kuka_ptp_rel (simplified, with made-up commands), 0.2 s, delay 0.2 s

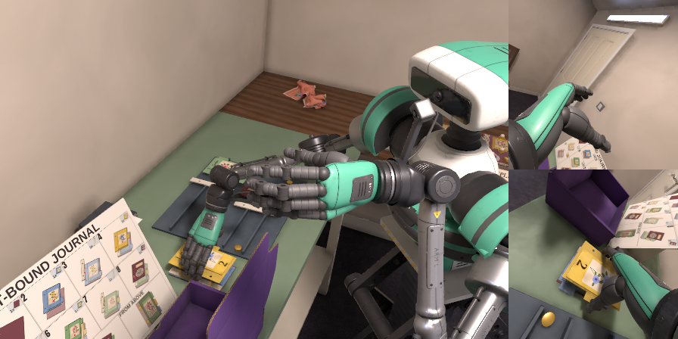R joints 26 43 -25 98 59 -72 -28, 489 -239 40, -6 -14 -99, 64 75 -14, 96, tips 0 6 125, 22 132 105, 4 132 108, -12 131 104, -30 123 86. L joints 59 30 -7 131 24 -84 99, 500 179 610, 73 -67 -11, -68 -70 -22, 96, tips 15 12 123, 21 -106 124, 4 -106 125, -13 -107 122, -28 -104 102. Torso joints 292. Base. Camera 708 705 979, -27 -79 -56, -96 28 6

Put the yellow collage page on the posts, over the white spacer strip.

R: PTP_REL {A1 -0.31, A2 -0.32, A3 -0.25, A4 -0.73, A5 -0.28, A6 0.76, A7 -0.49}
